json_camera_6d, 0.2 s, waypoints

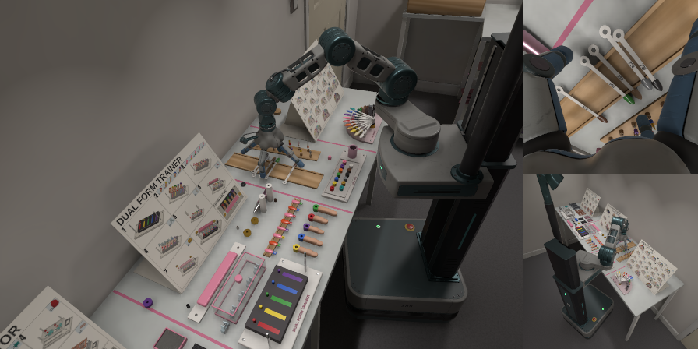R 39 -53 1367, 11 73 68, 43 -65 63, 141, tips 0 -80 157, 124 0 138, 0 80 157, -124 0 138. Base. Camera 1721, -10 -73 -68
{"arm": {"position": [0.039, -0.053, 1.367], "rotation": [-0.895, -0.226, 0.385, 0.434, -0.647, 0.628], "gripper": 0.141, "thumb": [0.000, -0.080, 0.157], "index": [0.124, 0.000, 0.138], "middle": [0.000, 0.080, 0.157], "ring": [-0.124, 0.000, 0.138]}, "base": [0.000, 0.000, 0.000]}

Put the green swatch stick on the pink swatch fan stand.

{"arm": {"position": [0.039, -0.048, 1.373], "rotation": [-0.894, -0.232, 0.383, 0.436, -0.643, 0.629], "gripper": 0.141, "thumb": [0.000, -0.081, 0.157], "index": [0.123, 0.000, 0.139], "middle": [0.000, 0.081, 0.157], "ring": [-0.124, 0.000, 0.138]}, "base": [0.000, 0.000, 0.000]}
